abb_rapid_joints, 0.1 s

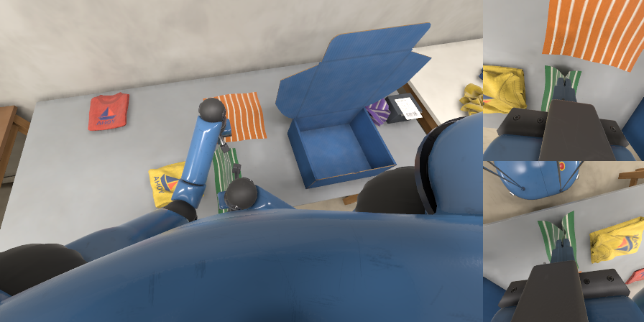R joints -56 -18 138 -2 -108 -124, 236 -1 911, 15 16 -98, 1 99 16, 2. L joints -30 16 101 -3 -110 28, 488 -6 911, 14 -2 -99, -2 -100 2, 2. Torso joints 692. Base. Camera 88 -12 1594, 39 -8 -92, -20 -98 0
T_ROB_R: MoveAbsJ [-55.6,-17.7,138.3,-2.0,-108.2,-123.7], vmax, fine, tool0;
T_ROB_R: g_MoveTo 2.1;
T_ROB_L: MoveAbsJ [-29.9,16.3,101.2,-3.1,-110.1,27.7], vmax, fine, tool0;
T_ROB_L: g_MoveTo 2.1;
Set_torso [692.2];
Set_base [0.0,0.0,0.0];

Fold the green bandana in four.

T_ROB_R: MoveAbsJ [-57.4,-15.6,139.3,-2.1,-109.3,-122.4], vmax, fine, tool0;
T_ROB_R: g_MoveTo 3.5;
T_ROB_L: MoveAbsJ [-28.0,15.2,105.4,-2.8,-111.6,25.7], vmax, fine, tool0;
T_ROB_L: g_MoveTo 3.6;
Set_base [0.0,-0.2,0.0];
